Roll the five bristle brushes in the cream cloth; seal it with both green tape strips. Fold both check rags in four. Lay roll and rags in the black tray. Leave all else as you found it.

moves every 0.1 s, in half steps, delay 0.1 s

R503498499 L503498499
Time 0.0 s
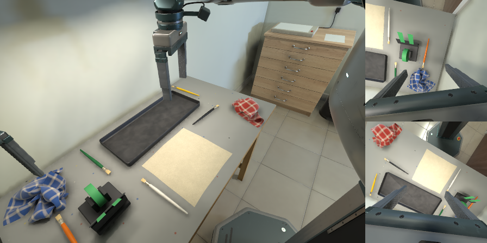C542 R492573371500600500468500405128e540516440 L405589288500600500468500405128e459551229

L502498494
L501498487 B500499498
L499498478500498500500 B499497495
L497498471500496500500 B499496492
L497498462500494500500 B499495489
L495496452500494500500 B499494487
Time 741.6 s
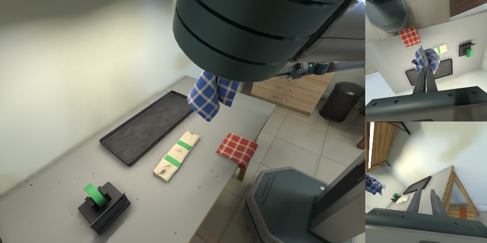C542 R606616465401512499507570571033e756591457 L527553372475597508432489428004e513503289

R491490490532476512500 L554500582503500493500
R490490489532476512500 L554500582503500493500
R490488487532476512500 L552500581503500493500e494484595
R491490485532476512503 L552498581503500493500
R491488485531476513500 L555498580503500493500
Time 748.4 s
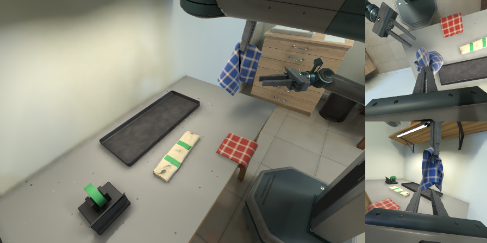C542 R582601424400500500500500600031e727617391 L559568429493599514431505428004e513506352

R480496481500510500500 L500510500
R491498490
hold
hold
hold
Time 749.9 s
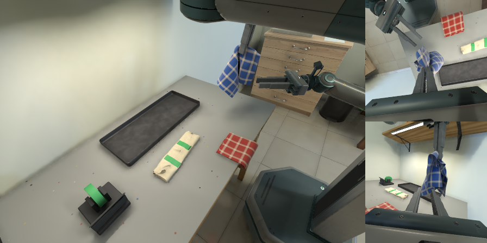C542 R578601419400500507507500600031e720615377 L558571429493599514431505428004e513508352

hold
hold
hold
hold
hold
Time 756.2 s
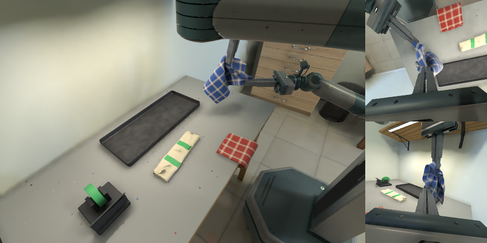C542 R565600421400500507507500600002e709621384 L546581430493599514431505428004e510516346

L500496500499500502506
L498494499500500500523
L494490499
L490488498500500500507
L492488499
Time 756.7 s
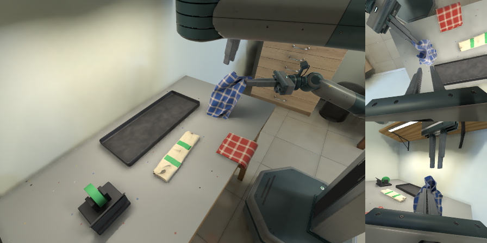C542 R565601421400500507507500600002e709621384 L546580430493599514431505428034e510515346

L494490499
hold
hold
hold
hold
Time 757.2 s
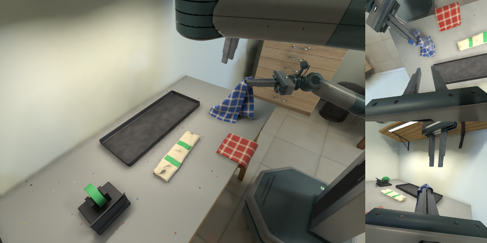C542 R565600421400500507507500600002e709621384 L544579430493599514431505428034e510514346

hold
hold
hold
hold
hold
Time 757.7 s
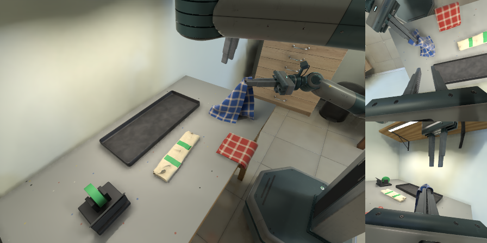C542 R565600421400500507507500600002e709621384 L544579430493599514431505428034e510514346

hold
hold
hold
R505496504501498498500 L496496494500506500500
R506492507502492494500 L490494489503512499503
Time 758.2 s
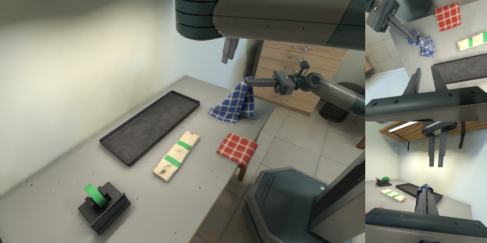C542 R565600421400500507507500600002e709621384 L544579430493599514431505428034e510514346

R507484514502484490500 L476490479505522498500
R509478519504476486500 L469488471508530497496
R511474524503472484500 L462488466509538495500
R512472527503468482500 L461490464511542496496
R512470527504468480500 L463496464512544497500
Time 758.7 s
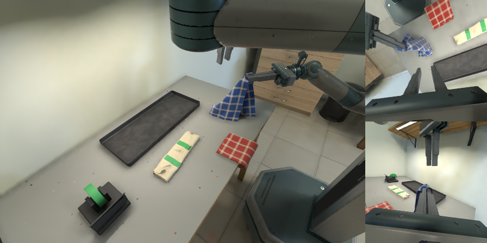C542 R567597424401509493492498600002e706624395 L538577424498598519418510444032e508516335

R512468527505468478500 L466498463514542497500
R514468523505470478500 L469502465514542497500
R514466523507470479500 L469504465514542497500e498516425
R512466523507470479500 L473508467516542498500
R512464523509470478500 L475508467516542498503
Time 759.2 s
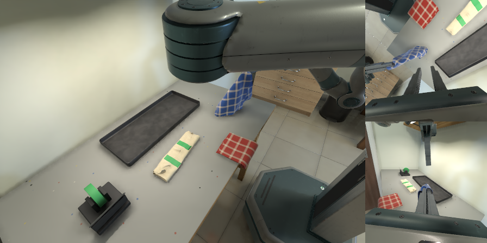C542 R569590430408525471469497595002e696627426 L530577417508596528405516475032e507520317

R511464520509470478500 L477512468518540499500
R511464520510470476500 L478514471518540499500
R510462517510472476500 L481516472519540497496
R508460517513472475500 L484518476521540496500
R508458512515474476500 L486520477522540494500
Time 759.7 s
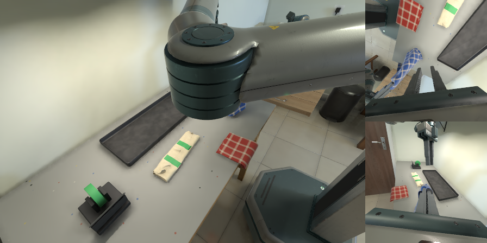C542 R571583434421543455449497586002e681619457 L525580410520591537402518507031e509526302

R508456512517476477500 L487520479522538494500
R507456509519480476500 L489522480522538494500
R506454507520482474500e417404601 L492524483524538495500
R505454504520482474500e423388604 L492524483524538495500
R505454504522484475500e430376603 L494524484525536493500
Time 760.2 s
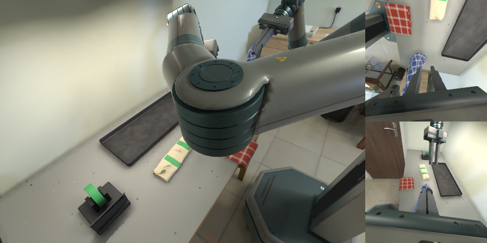C542 R571574437439562451436497576002e662603480 L522586406535583544409518538031e511533293

R506456502522484475500e433374589 L495524487525536493500
R506454502524486475500e433370576 L495526487525536493500
R504454500523486473500e433366565 L497526488525538493500
R503454499524486474500e432366551 L497528488525536491500
R503456499524488474500e435366540 L498528490525536491500
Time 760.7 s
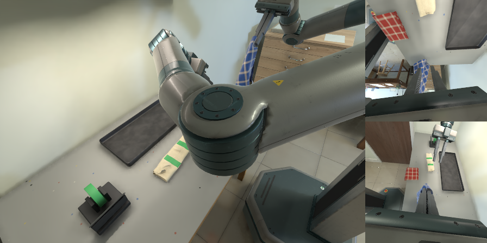C542 R572564437458581458427498568002e647575499 L520592403552572546425513565031e513541291

R503454499526488476500e439366530 L498528490525536491500
R503456497526490476500e443370521 L499526491525536493500
R503458497523490477500e446378509 L501524494523534492500
R503466497519492482500e461402505 L502520494518526495500
R503474497512494488500e477430503 L503514497512518497500
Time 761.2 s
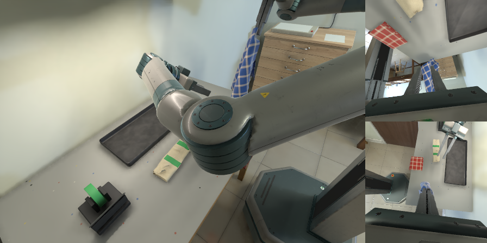C542 R572555436477593472421499562002e633546505 L519598401568560542445503584031e514550296

hold
hold
R504498500500500500500
L502498501500500500500
R502498501
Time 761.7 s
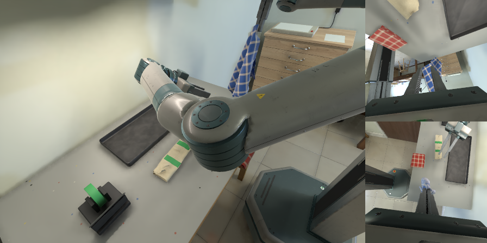C542 R572553436481595475420500560002e630537505 L520599401571558541450500587031e514552299

hold
hold
L504496500
hold
hold
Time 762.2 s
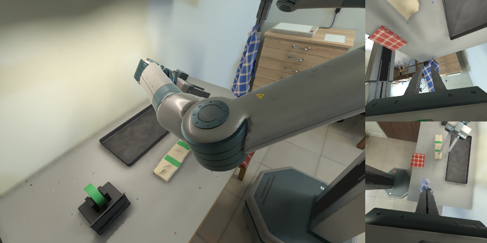C542 R572553436481595476420500561002e630537505 L519599401571557541450500587031e514552299

hold
hold
hold
hold
hold
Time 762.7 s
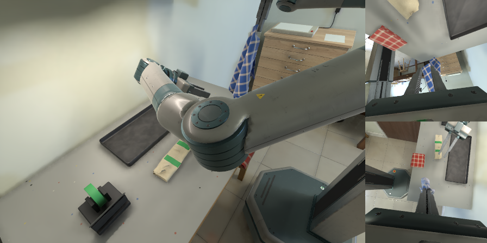C542 R572553436481595476420500561002e630537505 L519599401571557541450500587031e514552299

hold
hold
hold
hold
hold
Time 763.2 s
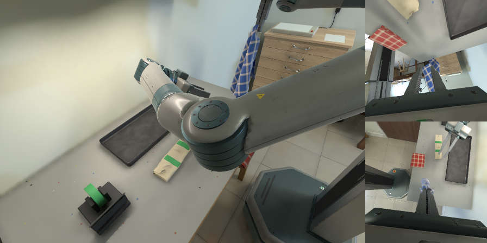C542 R572553436481595476420500561002e630537505 L519599401571557541450500587031e514552299

hold
hold
hold
hold
hold
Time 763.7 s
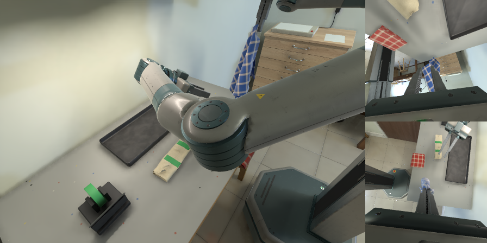C542 R572553436481595476420500561002e630537505 L519599401571557541450500587031e514552299

hold
hold
hold
hold
hold
hold
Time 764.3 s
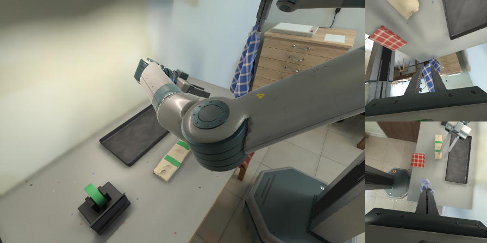C542 R572553436481595476420500561002e630537505 L519599401571557541450500587031e514552299

hold
hold
hold
R504498500498504499500e507494505
R504498500496510498500e511488509
R504498500493518495500e518474514
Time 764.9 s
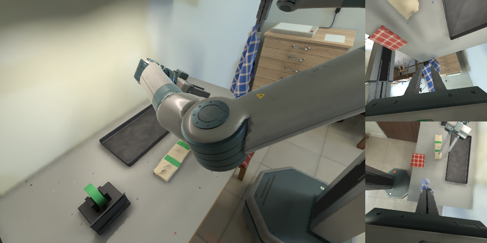C542 R572553436481595475421501562002e630536506 L519599401571557541450500587031e514552299

R504498500492526494500e526466520
R502498501488532493500e527462518
R502498501486536492500
R504498500486536492500
R504498500486536492500
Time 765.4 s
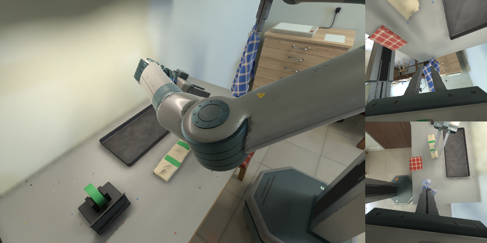C542 R572553436481594472436510576002e635530509 L519599401571557541450500587031e514552299

R504500500486536492500
R502498501487538490500
R502498501487538490500
R502498501487538490500
R504500500486536492500
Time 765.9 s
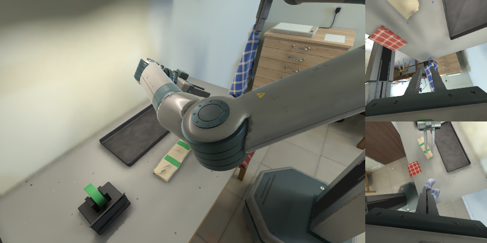C542 R572553436480593469461521590002e638530510 L519599401571557541450500587031e514552299

R504498500486536492500
R504498500487536490500
R503498499487536490500
R503498499485536489500
R503498499485536489500
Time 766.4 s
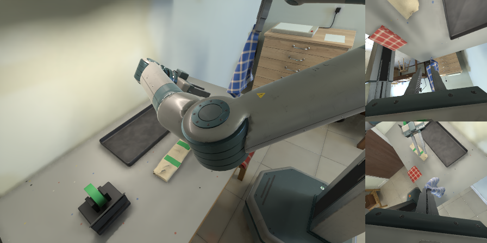C542 R572553436477591465488533594002e640531512 L519599401571557541450500587031e514552299

R504498502485536489500
R504498502487536490500
R503500499487536490500
R503500499485536489500
R503500499485536489500
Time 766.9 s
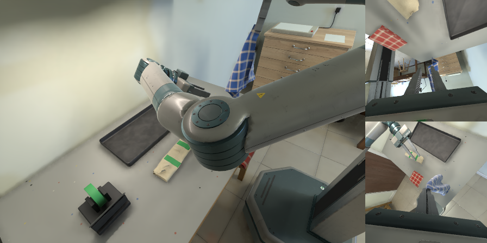C542 R572553436475589462517542589002e643532513 L519599401571557541450500587031e514552299

R503498499485536489500
R504498500485534489500
R504498500485534489500
R504498500483534488500
R503498499483536488500
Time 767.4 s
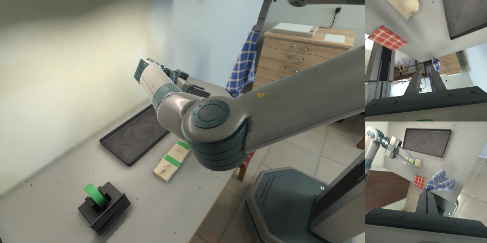C542 R572553436472587459543549576002e646534514 L519599401571557541450500587031e514552299

R502500501484534487500
R502500501484534487500
R503500499482534486500
R503500499481534488500
R503500499482534486500
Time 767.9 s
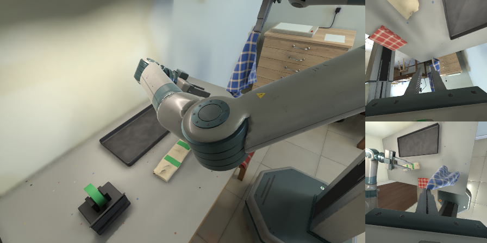C542 R572554436470585456566552555002e649535515 L519599401571557541450500587031e514552299

R503500499482532486500
R504498500482532486500
R502498501482532486500
R502498501482532486500
R503500499483532484500
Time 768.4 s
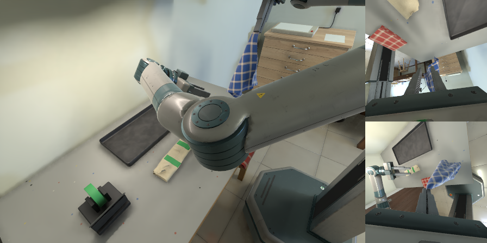C542 R572554436468582453582549530002e652536516 L519599401571557541450500587031e514552299

R504500500483532484500e517500507
R503500499482532486500
R503500499482532486500
R503498499480532485500
R504500500481532483500
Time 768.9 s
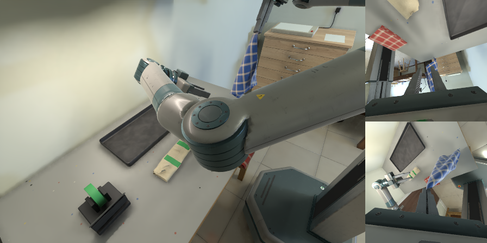C542 R572554436466580450591541503002e655537517 L519599401571557541450500587031e514553299

R504500500481532483500
R503500499481532483500
R503500499482532486500
R503500499482532486500
R503498499482532486500
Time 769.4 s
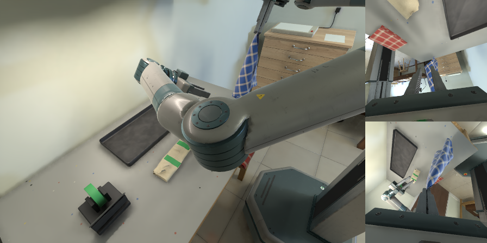C542 R572554436463577448593528475002e658538518 L519599401571557541450500587031e514552299

R503498499481532483500
R503498499482530486500
R503500499488524488500
R502500501491516492500
hold
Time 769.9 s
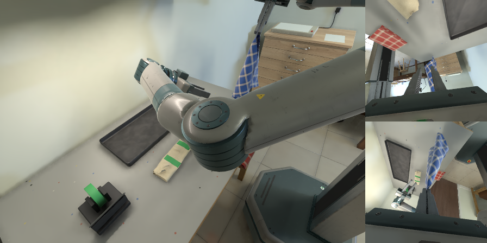C542 R572555436460575447587514453002e661538518 L519599401571557541450500587031e514553299

hold
hold
hold
hold
hold
